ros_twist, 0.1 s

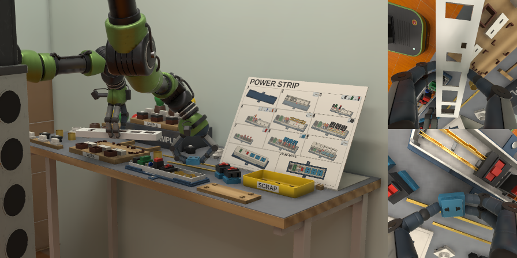R 559 -210 29, 0 0 -100, -25 97 0, 37, tips 0 -27 128, 12 27 130, -12 27 130. L 565 52 107, -1 0 -100, 99 16 -1, 51, tips 0 34 145, 12 -34 146, -12 -34 146. Base. Camera -957 -877 444, 90 40 -18, 40 -92 0

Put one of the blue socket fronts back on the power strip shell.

right_twist: {linear: {x: -0.083, y: 0.073, z: 0.023}, angular: {x: 0.01, y: 0.00, z: 1.26}}
right_gripper: {position: 0.022}
right_thumb: {thumb_x: 0.000, thumb_y: 0.000, thumb_z: 0.000}
right_index: {index_x: 0.000, index_y: 0.000, index_z: 0.000}
right_middle: {middle_x: 0.000, middle_y: 0.000, middle_z: 0.000}
left_twist: {linear: {x: 0.000, y: 0.000, z: 0.000}, angular: {x: 0.00, y: 0.00, z: 0.00}}
left_gripper: {position: 0.037}
left_thumb: {thumb_x: 0.000, thumb_y: -0.001, thumb_z: -0.010}
left_index: {index_x: 0.000, index_y: -0.008, index_z: 0.014}
left_middle: {middle_x: 0.000, middle_y: 0.000, middle_z: 0.000}
cmd_vel: {linear: {x: 0.000, y: 0.000}, angular: {z: 0.00}}
